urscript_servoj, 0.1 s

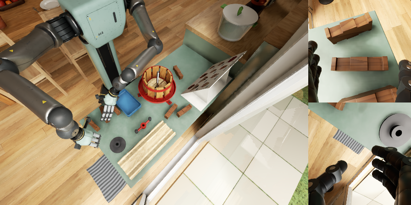R joints 118 58 -129 83 -76 16 72, 545 -484 135, 1 0 -100, 77 64 1, 40, tips 0 -30 145, 23 28 147, 0 28 147, -23 28 146. L joints 64 -7 -81 78 -55 -11 138, 397 -328 67, -12 -67 -73, -94 32 -14, 126, tips 0 76 145, 23 -74 147, 0 -74 147, -23 -74 147. Torso joints 656. Base. Camera 883 -360 912, -31 33 -89, 70 71 2
servoj([2.0544, 1.0149, -2.2501, 1.4461, -1.3343, 0.2711, 1.2552]) # right
rq_move(174) # right
set_thumb([0.000, -0.030, 0.145]) # right
set_index([0.023, 0.028, 0.147]) # right
set_middle([0.000, 0.028, 0.147]) # right
set_ring([-0.023, 0.028, 0.146]) # right
servoj([1.1113, -0.1283, -1.4091, 1.3687, -0.9514, -0.1953, 2.4109]) # left
rq_move(0) # left
set_thumb([0.000, 0.076, 0.145]) # left
set_index([0.023, -0.074, 0.147]) # left
set_middle([0.000, -0.074, 0.147]) # left
set_ring([-0.023, -0.074, 0.147]) # left
set_torso([0.656])
set_base([0.000, 0.000, 0.0000])

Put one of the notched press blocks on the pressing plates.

rq_move(175) # right
set_thumb([0.000, -0.030, 0.144]) # right
set_index([0.023, 0.027, 0.147]) # right
servoj([1.1048, -0.1331, -1.4071, 1.3632, -0.9470, -0.2036, 2.4230]) # left
set_base([0.000, 0.000, 0.0001])
